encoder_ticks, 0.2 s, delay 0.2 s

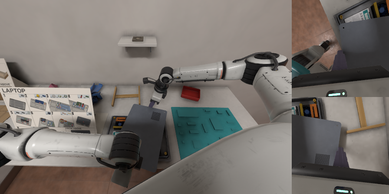R joints 83 53 -103 101 -99 58 1, 498 -227 853, 18 18 -97, 75 -66 2, 0. L joints 74 6 -101 121 -110 92 -14, 238 -1 855, 4 7 -100, 76 -65 -2, 0. Torso joints 398. Base. Head -24 47. Camera 143 -33 1367, 62 -28 -73, -41 -91 0
2997,2650,875,3195,920,2711,2059,0,2888,2120,896,3425,792,3097,1893,0,398,0,0,2048,1774,2582

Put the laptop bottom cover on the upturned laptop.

2983,2647,875,3193,929,2696,2050,0,2881,2123,889,3420,766,3080,1890,0,399,0,0,2048,1775,2582
